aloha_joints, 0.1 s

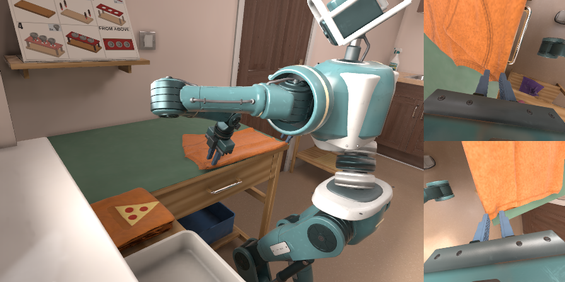R joints 93 62 -121 141 47 -71 1, 336 -221 44, 34 -1 -94, 94 -3 34, 22. L joints 93 61 -120 139 49 -70 -4, 351 217 44, 34 1 -94, -94 4 -34, 22. Torso joints 349. Base. Camera -344 836 516, 69 -61 -39, -64 -77 7
[1.618, 1.062, -2.087, 2.419, 0.852, -1.218, -0.072, 0.20, 1.618, 1.090, -2.111, 2.467, 0.819, -1.235, 0.013, 0.20, 0.349, 0.000, 0.000, 0.000]

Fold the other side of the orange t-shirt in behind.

[1.666, 1.067, -2.060, 2.411, 0.995, -1.236, -0.136, 0.20, 1.674, 1.099, -2.078, 2.455, 0.983, -1.244, -0.062, 0.20, 0.349, 0.000, 0.000, 0.000]
